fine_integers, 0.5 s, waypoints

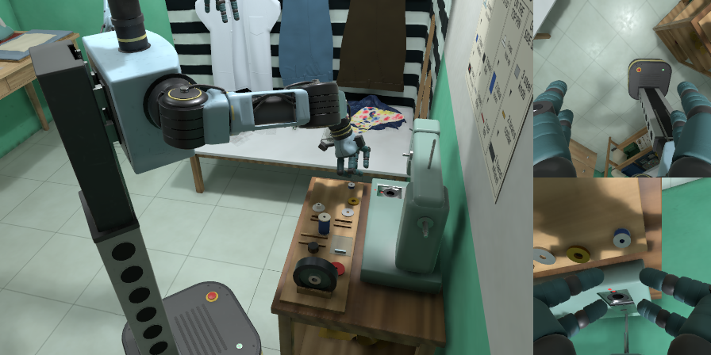R 577 -156 67, 22 -38 -90, 86 51 0, 30, tips 19 -23 109, 19 23 109, -19 23 109, -19 -23 109. L 381 294 474, 0 0 -100, 0 -100 0, 112, tips 19 66 131, 19 -66 131, -19 -66 131, -19 66 131. Base. Camera -116 -927 819, 36 72 -59, 87 -48 -5
57693,-15642,6728,13534,23774,-3135,2998,1860,-2333,10927,1857,2286,10905,-1857,2279,10897,-1857,-2277,10898,38142,29382,47423,31397,8,-27,11170,1856,6607,13106,1857,-6611,13103,-1857,-6611,13103,-1857,6607,13104,0,0,0

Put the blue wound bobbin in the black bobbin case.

57787,-15677,2188,13507,23769,-3123,3056,1861,-2342,10935,1857,2328,10929,-1857,2351,10929,-1857,-2349,10930,38131,29305,47441,31408,15,-9,11170,1856,6607,13106,1857,-6611,13103,-1857,-6611,13103,-1857,6607,13105,22,-7,-3
